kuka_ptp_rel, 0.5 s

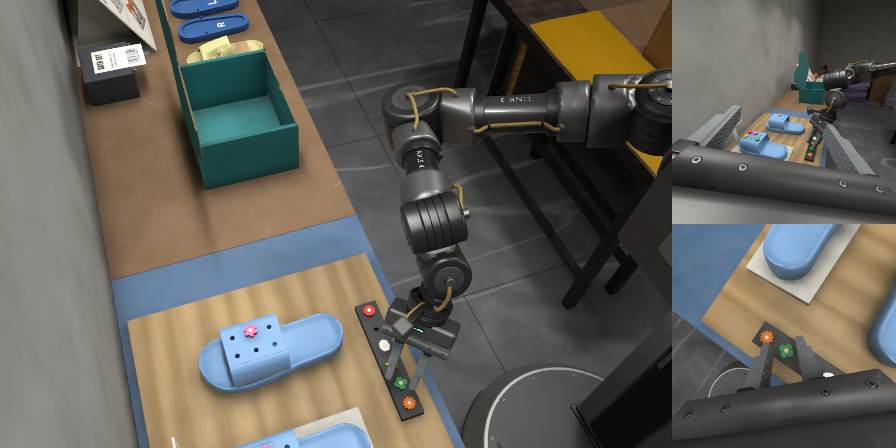R joints 71 35 -78 117 -69 -30 -64, 520 -119 911, 37 36 -86, 70 -71 0, 31. L joints 43 51 -17 126 -47 8 -114, 509 167 1200, 39 -92 -7, -89 -35 -31, 110. Torso joints 747. Camera 787 211 1878, -22 -54 -81, -94 34 3

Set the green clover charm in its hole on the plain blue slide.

R: PTP_REL {A1 -2.15, A2 0.16, A3 -0.38, A4 -1.13, A5 2.08, A6 -1.47, A7 -2.73}
